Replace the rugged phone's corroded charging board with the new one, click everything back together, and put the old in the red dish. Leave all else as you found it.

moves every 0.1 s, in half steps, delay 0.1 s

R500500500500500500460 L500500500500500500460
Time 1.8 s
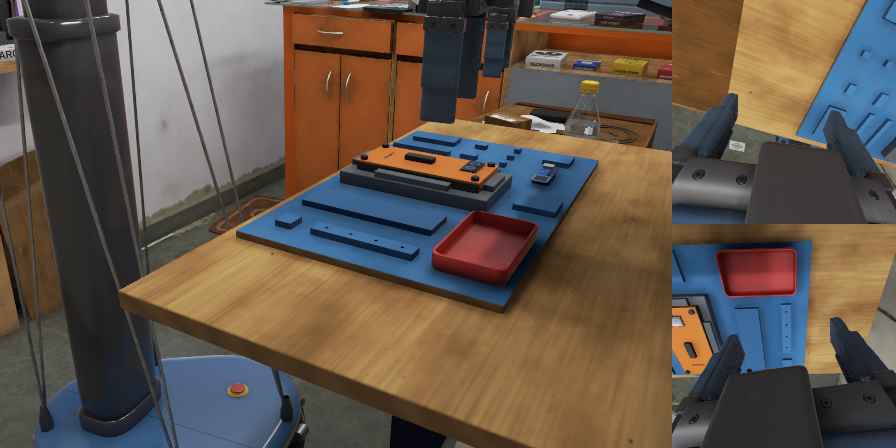C524 R526534391500600500464500407094e460499428 L567548516500600500464500407094e493504541

R494510518500502498460 L490502486500502498460
R481526546498506498460 L479506464498506498460
R470538569498510496500 L467508445498510496500
R466546581498512494460 L458510433498514494500
R464550585498512494460 L454514429496514494460
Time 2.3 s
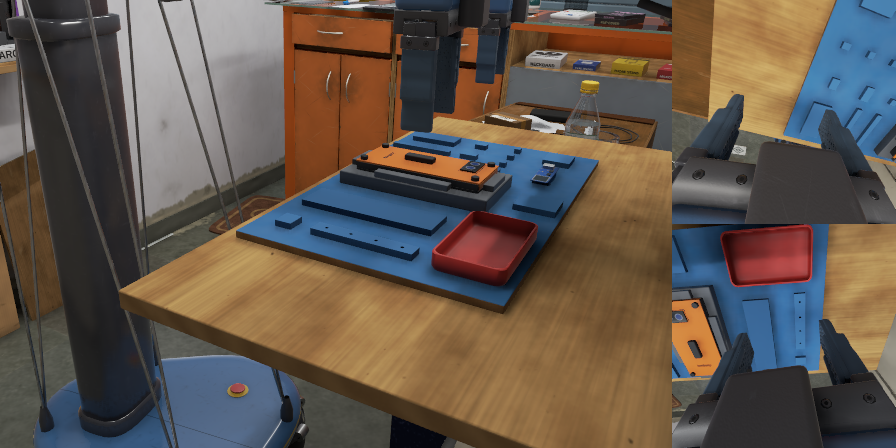C524 R521542404503600498458500409058e450506438 L561550505503600499458501409068e488506538

R466550587498512496460 L456514429496512496460
R472542573498512496500 L465510441498510498460
R479532554500508496500 L477506457498508498461
R487520532500504498500 L487506478498504498500
L496502492
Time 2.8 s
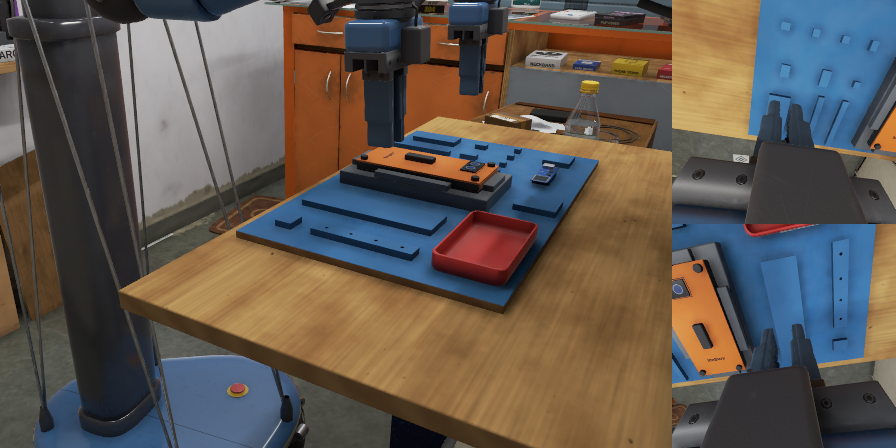C524 R515552422506600496450500413018e436511447 L552552491506600497450500413000e483507536

R500500502
hold
hold
R500498502 L498500504 B501500499
R502500508500498500500 L496500512 B502500496
R504500516500496500500 L494500520500498500500 B504500492
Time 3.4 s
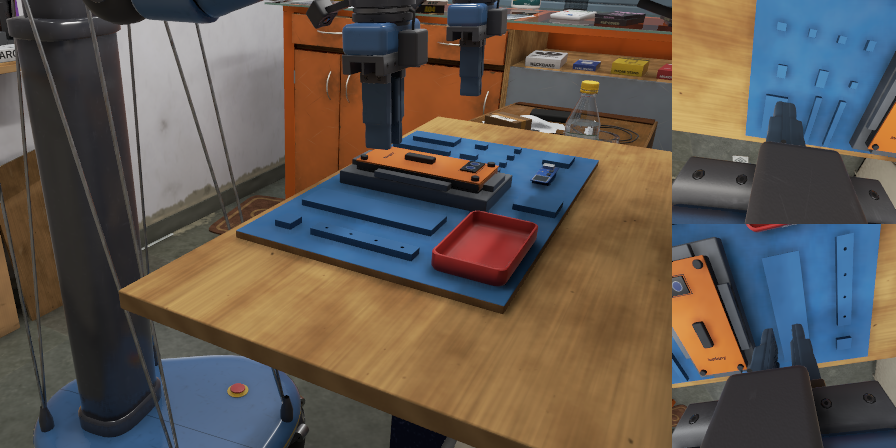C524 R515552422506600496450500413018e436511447 L552552491506600497450500413000e483508536

R504500520500496500500 L493500526500494500500 B505500488
R505500524500494500500 L491500532500494500500 B507500485
R505500530500492500500 L487500538500494500500 B508500483
R505500532502492500500 L487500542500492500500 B510500481
R505500534502492500500 L487500546502490500500 B510500480
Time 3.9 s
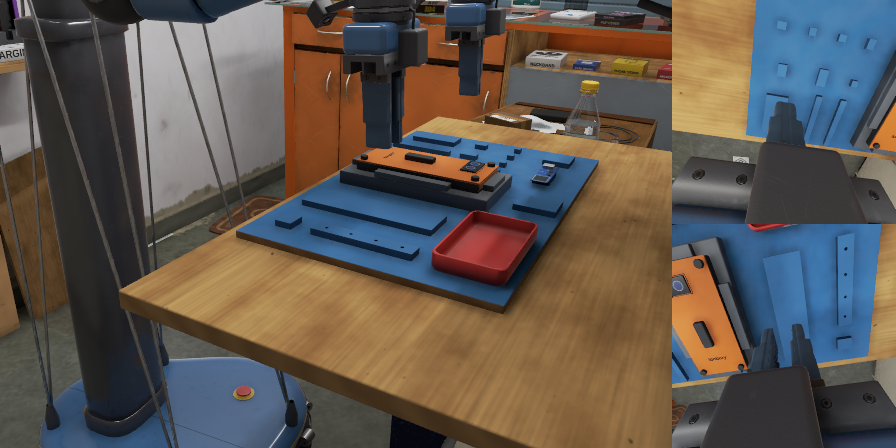C524 R515552422506600496450500413018e436512446 L552552491506600496450500413000e483510536

R505500534500492500500 L485500546502492500500 B510500479
R505500534500492500500 L485500544500492500500 B509500479
R503498532500492500500 L485500542500492500500 B509500481
R503498530500494500500 L489500538500494500500 B508500483
R503500524500496500500 L491500530500496500500 B507500486
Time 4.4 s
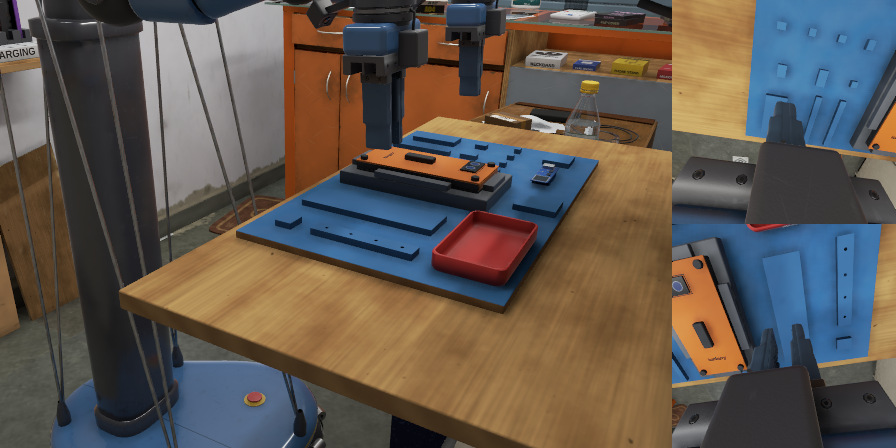C524 R515552422506600496450500413018e436512445 L552552491507600496450500413000e483512535

R502500518500496500500 L491500524500496500500 B505500489
R502500512 L496498514 B504500493
R500498506 L498498506500498500500
R500498502
L498500502
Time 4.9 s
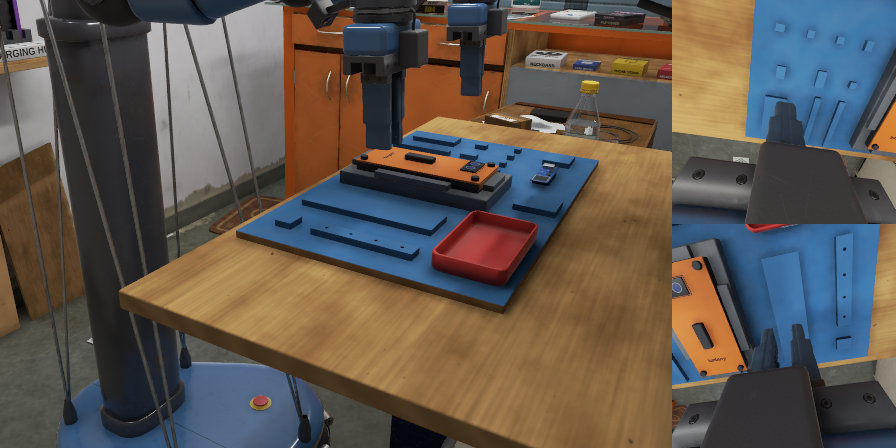C524 R515552422506600496450500414018e436512444 L553552491506600496450500413000e483513535

hold
hold
hold
R497506526502500502500 L492502480486500504500
R495514556504500504500 L485502460472500509500
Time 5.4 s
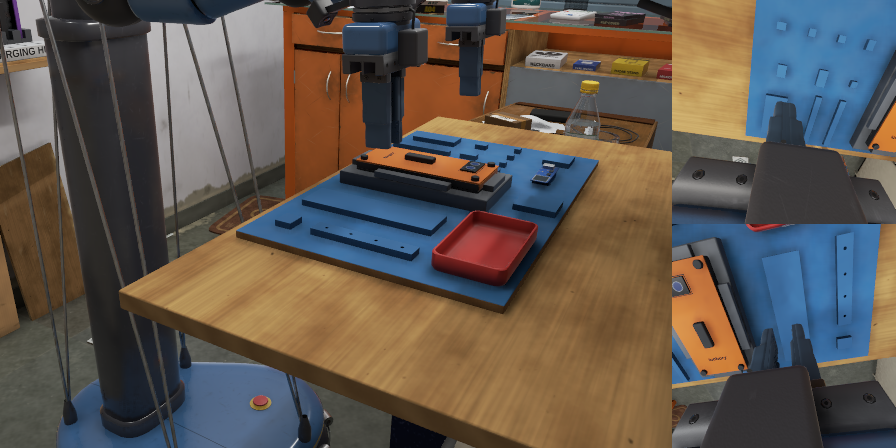C524 R515552423506600496450500414018e435512445 L552552490506600495450499413000e483513535

R490516576504500506500 L481504452468498511500
R490514584504500506500 L479504448468498511500
R490514582502500506500 L479502452468500511500
R492518570502500504500 L481502456470502515500
R495524544 L481504458472504519500
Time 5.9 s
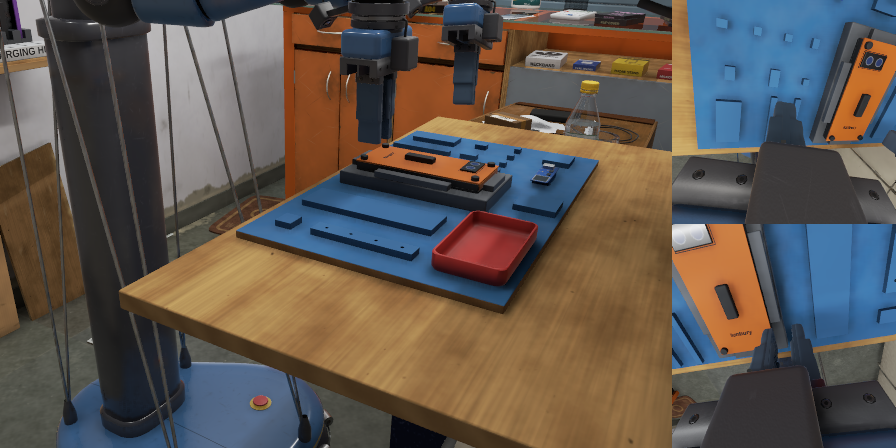C524 R513557444501600499450499414018e433512449 L547553477495594466453468418000e482513536

R498528518 L481504458472504519500
R500518506 L479504456474504521500
L479504452474504521500
L477504449472504521500
L475504451470504521500
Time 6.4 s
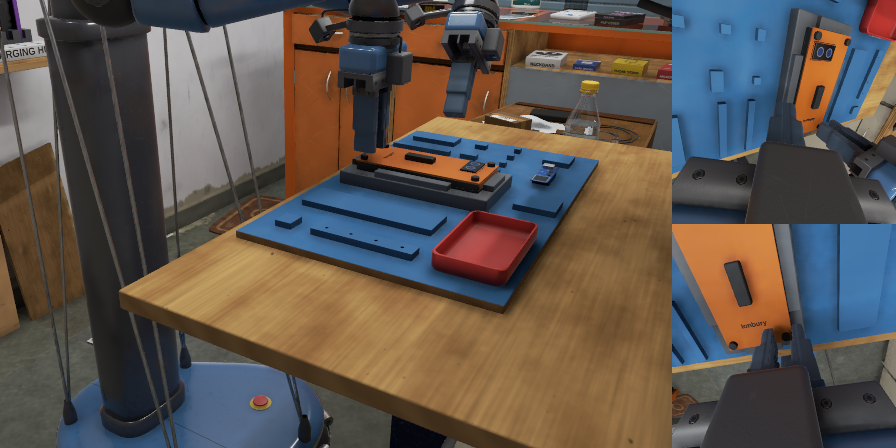C524 R512561448500600500450500414018e433513449 L541555464476579444459439432000e485513535

L475502451472504521500
L477502451472504521500
L479504458472504521500
L485506468476504519500
L489518478486502512500
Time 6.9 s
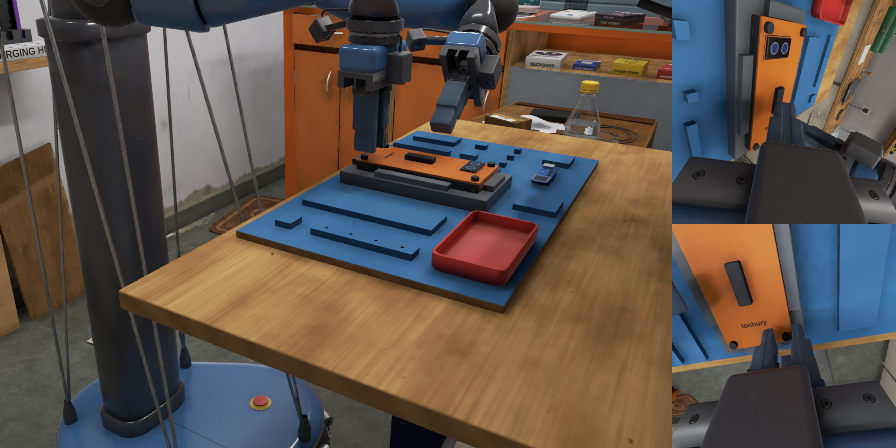C524 R512561448501600500450500414018e433513449 L535556452459555427472416453000e490511532

L492528486
L496520494
L498506498
hold
hold
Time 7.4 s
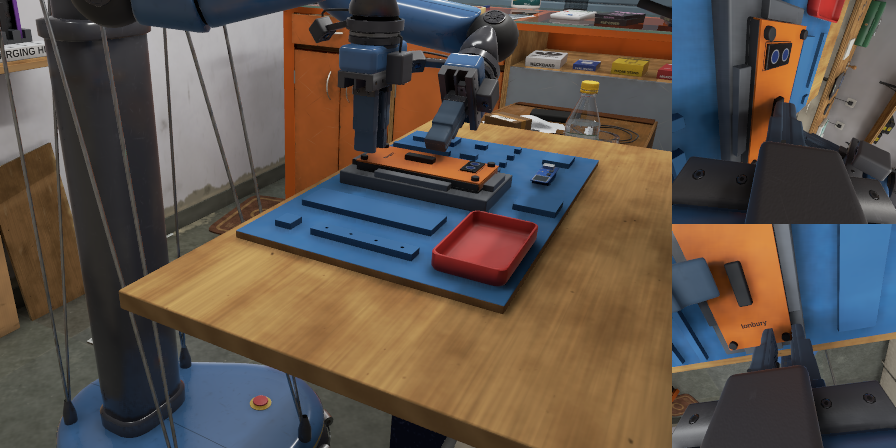C524 R512561448500600500450500414018e433513449 L533560449457550425475414456000e491511531

R500508500502500502500 L500508502
R500516500 L500516502
R500516500 L500516500
R500512500500500500482 L500514500
R500506500 L500514500
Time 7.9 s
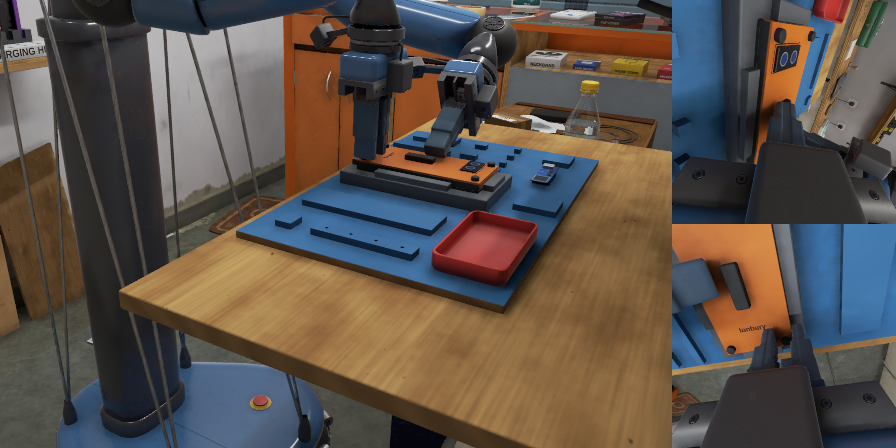C524 R512564448499600501450500414018e433513449 L533563449457550425475414456000e492511531

L500516500500500500500
hold
hold
hold
hold
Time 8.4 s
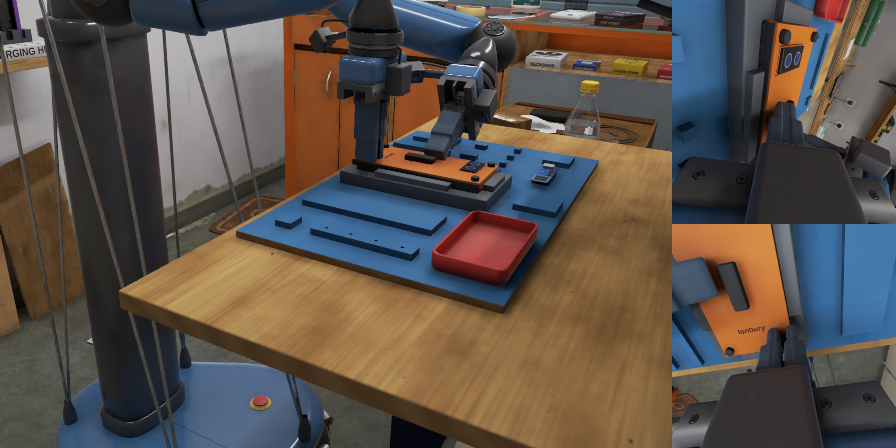C524 R512565448500600500450500414008e433513449 L533564449457549424475413458000e493510530

hold
R500494498
R500488498
R502482498
R500476494
R495472474
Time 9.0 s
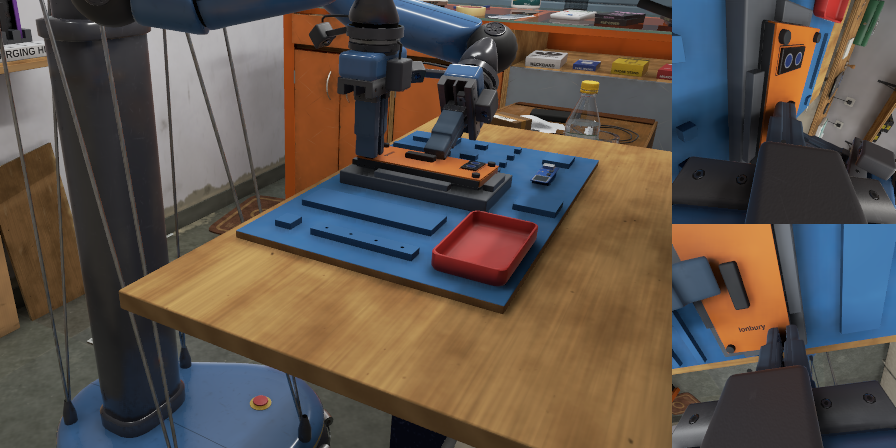C524 R512562448500600501450500414008e433513449 L533564449456548424476412458000e493510530

R489474450
R484488426 L498514498
R478496409
R476502403
R476502401
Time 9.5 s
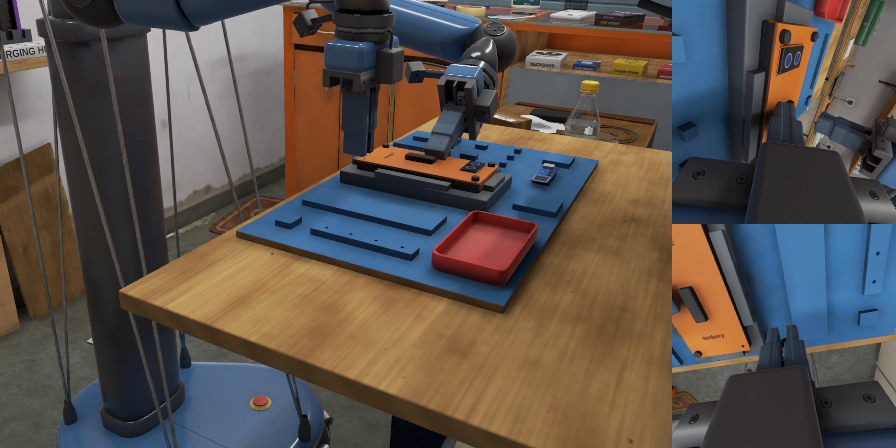C524 R506558428500600501450501414008e430513446 L533564449457549424475413458000e493510530

R478502401
R480502408
R484510426
R489522448
R495530470
